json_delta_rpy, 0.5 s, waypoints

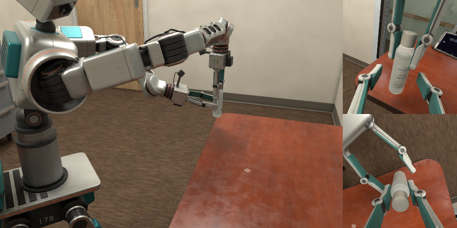R 751 -232 161, 0 0 -100, 81 58 0, 37. L 733 -223 118, 85 -46 -27, -47 -88 0, 81. Camera -41 -1330 700, 42 80 -43, 89 -46 -1

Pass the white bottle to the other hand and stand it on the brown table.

{"right": {"position": {"x": -19.7, "y": -76.1, "z": -0.6}, "rotation": {"roll": 0.0, "pitch": 0.0, "yaw": -0.1}, "grip": 0.19}, "left": {"position": {"x": -62.9, "y": 33.3, "z": 19.5}, "rotation": {"roll": -0.1, "pitch": 0.0, "yaw": 0.2}}}
